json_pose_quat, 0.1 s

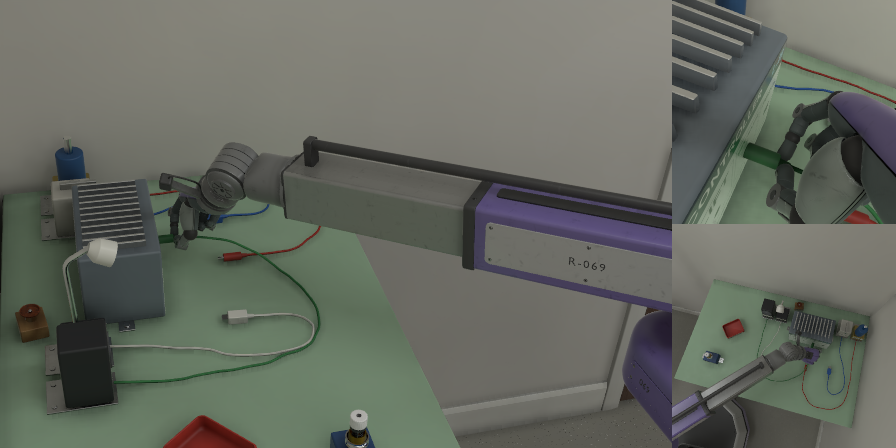R 632 -620 43, 37 3 -93, -13 -99 -8, 0, tips 17 39 103, 23 56 104, 7 33 70, -8 28 64, -17 31 57. Base. Camera 831 655 961, -29 -77 -56, -95 32 5
{"arm": {"position": [0.632, -0.620, 0.043], "rotation": [0.028, -0.979, 0.073, -0.187], "gripper": 0.000, "thumb": [0.017, 0.039, 0.103], "index": [0.023, 0.056, 0.104], "middle": [0.007, 0.033, 0.070], "ring": [-0.008, 0.028, 0.064], "little": [-0.017, 0.031, 0.057]}, "base": [0.000, 0.000, 0.000]}

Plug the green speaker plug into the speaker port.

{"arm": {"position": [0.633, -0.619, 0.044], "rotation": [0.028, -0.980, 0.067, -0.185], "thumb": [0.019, 0.046, 0.100], "index": [0.021, 0.048, 0.099], "ring": [-0.009, 0.029, 0.063], "little": [-0.017, 0.031, 0.058]}}
